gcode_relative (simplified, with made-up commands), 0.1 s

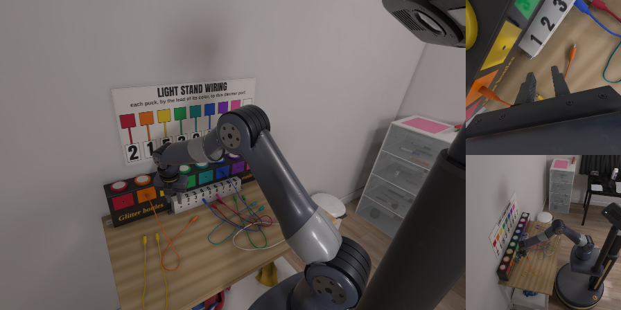R 622 171 108, 17 -11 -98, -59 -81 -1, 30. Base. Camera -84 386 712, 73 -49 -49, -53 -85 5

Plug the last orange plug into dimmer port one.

G91 G1 X-8.5 Y-14.7 Z-10.1 A-0.1 B0.1 C-7.2 S30.1
